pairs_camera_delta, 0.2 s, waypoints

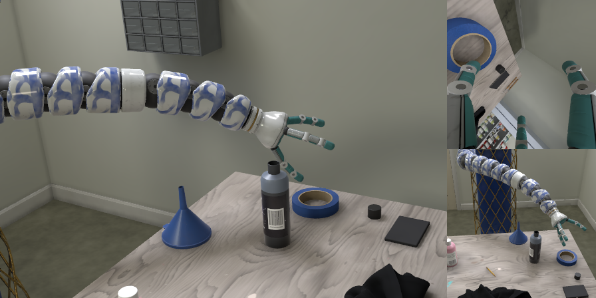R 214 -1 1389, 90 40 16, 43 -83 -35, 142, tips 0 -82 147, 71 41 147, -71 41 147. Camera 703, -8 -92 -38

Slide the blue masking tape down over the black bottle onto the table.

position x=+11 y=+12 z=+4 rotation rx=-0.4 ry=-0.5 rz=+0.1 thumb thumb_x=+0 thumb_y=+0 thumb_z=+0 index index_x=+0 index_y=+0 index_z=+0 middle middle_x=+0 middle_y=+0 middle_z=+0
